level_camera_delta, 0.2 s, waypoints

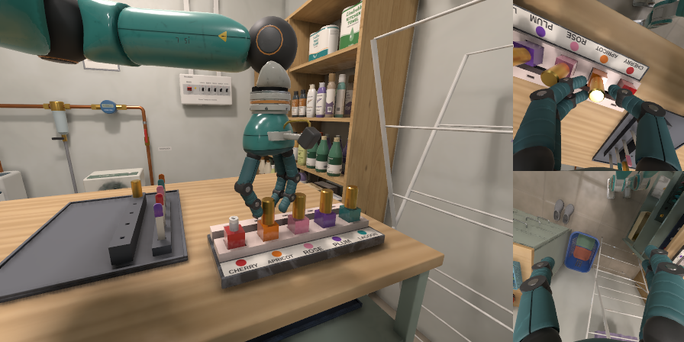R 347 -139 -130, 0 100 0, -70 0 71, 126, tips 0 -75 146, 12 74 147, -12 74 147. L 19 144 336, -1 100 1, -75 0 -66, 29, tips 0 23 145, 12 -25 147, -12 -22 146. Base. Head 45 14. Camera 237, 0 25 97, 100 0 0

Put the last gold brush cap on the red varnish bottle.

R500500500i500500500m500500500 L500500500500500500501t500501501i500502500m500499501 B500500500 E499500
